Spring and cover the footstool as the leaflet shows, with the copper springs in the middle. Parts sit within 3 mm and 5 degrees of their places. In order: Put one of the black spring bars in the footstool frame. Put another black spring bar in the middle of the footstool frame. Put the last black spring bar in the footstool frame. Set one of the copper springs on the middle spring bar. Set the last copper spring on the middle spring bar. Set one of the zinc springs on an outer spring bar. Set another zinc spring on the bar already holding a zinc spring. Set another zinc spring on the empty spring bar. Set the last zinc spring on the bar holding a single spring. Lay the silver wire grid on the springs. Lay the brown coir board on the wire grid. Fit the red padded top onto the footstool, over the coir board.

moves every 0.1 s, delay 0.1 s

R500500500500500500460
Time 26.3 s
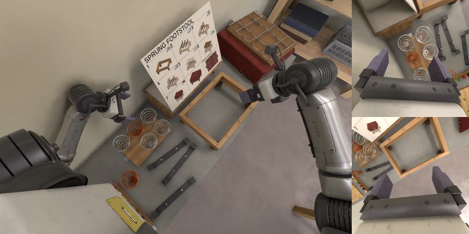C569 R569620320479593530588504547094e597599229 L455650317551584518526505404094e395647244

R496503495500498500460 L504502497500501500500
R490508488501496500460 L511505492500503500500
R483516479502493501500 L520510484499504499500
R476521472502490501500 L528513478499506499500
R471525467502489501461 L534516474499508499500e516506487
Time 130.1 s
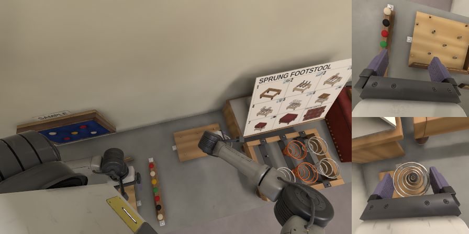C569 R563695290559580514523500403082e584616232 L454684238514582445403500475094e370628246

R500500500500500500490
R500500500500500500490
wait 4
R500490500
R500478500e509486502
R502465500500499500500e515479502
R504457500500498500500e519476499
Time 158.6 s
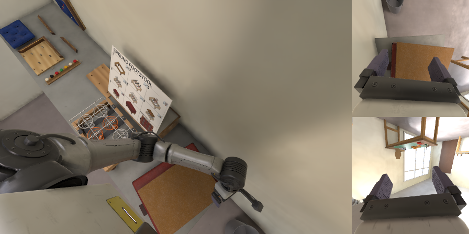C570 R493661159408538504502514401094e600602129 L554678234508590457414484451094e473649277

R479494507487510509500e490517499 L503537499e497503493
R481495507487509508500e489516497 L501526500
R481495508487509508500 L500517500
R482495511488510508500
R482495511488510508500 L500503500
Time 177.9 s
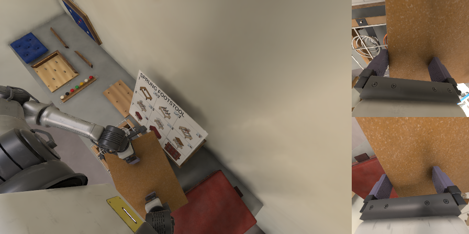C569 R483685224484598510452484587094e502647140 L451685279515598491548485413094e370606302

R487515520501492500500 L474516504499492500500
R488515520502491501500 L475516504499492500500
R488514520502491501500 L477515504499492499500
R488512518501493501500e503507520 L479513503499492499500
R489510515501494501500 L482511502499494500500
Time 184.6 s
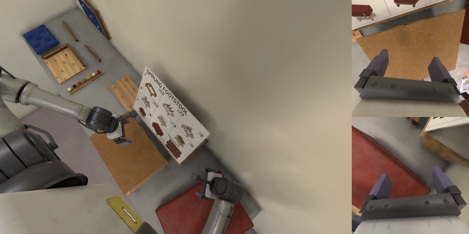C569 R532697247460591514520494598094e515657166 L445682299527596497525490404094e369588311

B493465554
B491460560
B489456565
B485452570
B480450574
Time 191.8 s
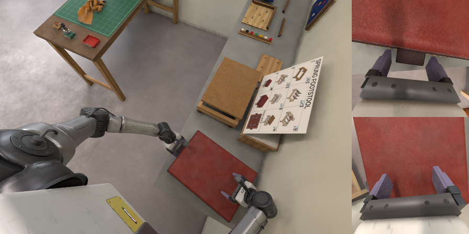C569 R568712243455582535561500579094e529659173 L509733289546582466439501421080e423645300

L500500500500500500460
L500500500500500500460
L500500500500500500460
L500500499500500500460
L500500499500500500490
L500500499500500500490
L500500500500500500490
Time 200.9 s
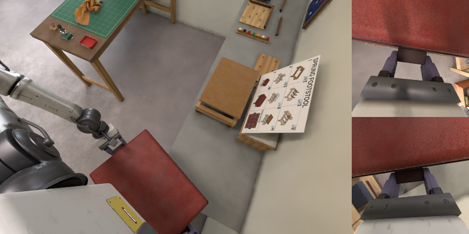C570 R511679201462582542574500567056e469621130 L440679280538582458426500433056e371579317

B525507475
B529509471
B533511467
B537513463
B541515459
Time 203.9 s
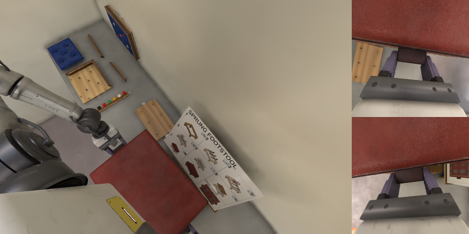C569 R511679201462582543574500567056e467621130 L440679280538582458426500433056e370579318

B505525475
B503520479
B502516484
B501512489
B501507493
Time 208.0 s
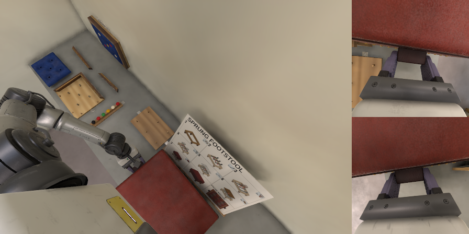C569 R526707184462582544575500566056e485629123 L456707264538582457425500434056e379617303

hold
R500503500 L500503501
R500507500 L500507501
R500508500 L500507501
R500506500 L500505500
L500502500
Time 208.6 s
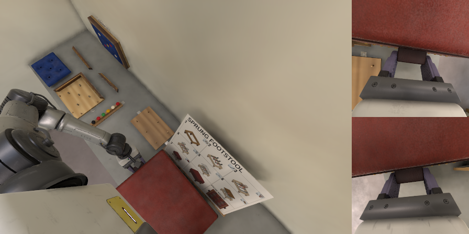C569 R526710184462581544575500566056e486630124 L456710264538582457425500434056e380619302

hold
hold
R500502500500500500526 L500501500500500500526
hold
hold
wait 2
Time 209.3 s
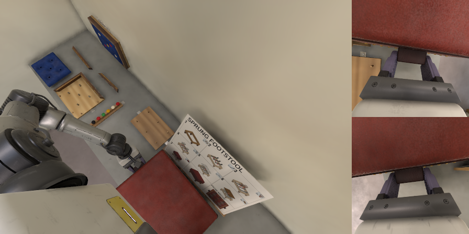C569 R526711184462582543575499566068e486631124 L456711264538582457425500434063e380619302

hold
hold
L500500500
R500495498 L499496501
R502488497 L498488502
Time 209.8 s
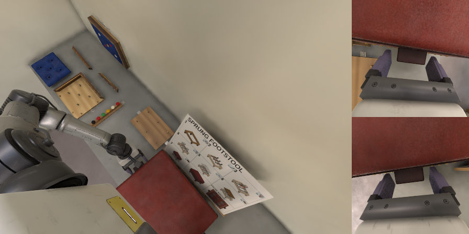C569 R526711184462582544575499566082e486630124 L456711264538582457425500434082e380618302

R504478495500500500512 L496478504500500500512
R506469494 L495469507
R506464493e495486489 L494464508
R506463493 L493463507
R506466493 L494466507
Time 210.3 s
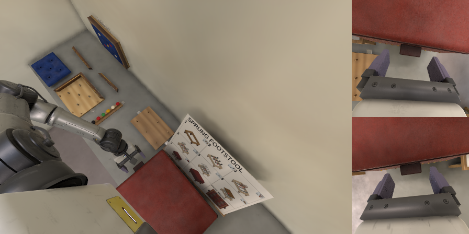C569 R528696181462582543575499566092e484624118 L453696267538582457425500434094e374606307

R505472494 L495472505
R504479496 L497479504
R502486497 L498486503
R501492499 L499492502
R501497500
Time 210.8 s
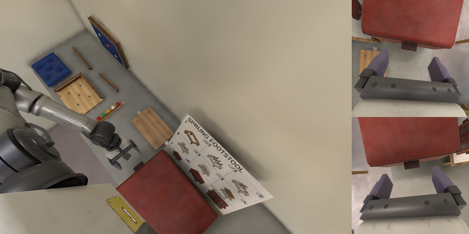C569 R530684178462582543575500566094e484620114 L451684269538582457425500434094e372596311

hold
hold
hold
hold
hold
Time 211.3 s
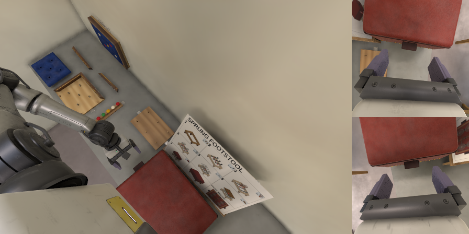C569 R531684178462582544575500566094e485620114 L451684269538582457425500434094e372596311

hold
hold
hold
hold
hold
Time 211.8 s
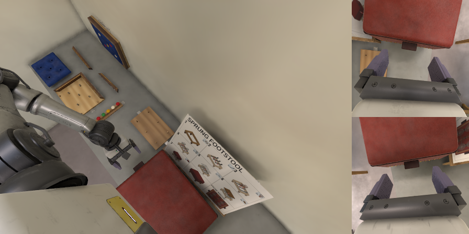C569 R531684178462582544575500566094e485620114 L451684269538582457425500434094e372596311

done
